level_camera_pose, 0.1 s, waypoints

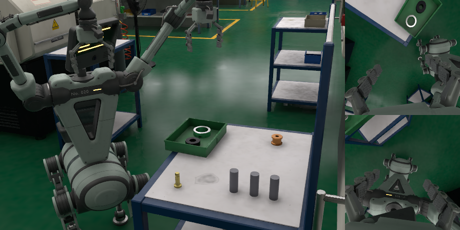R -306 383 1355, 0 100 0, -92 0 -39, 116. L 111 354 1485, 0 100 0, -92 0 -39, 116. Camera 659, -2 39 92, 100 5 0
R424596589500600500408500461116 L528589621500600500408500461116

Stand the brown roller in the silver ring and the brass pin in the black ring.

L528589621500600500408500461076
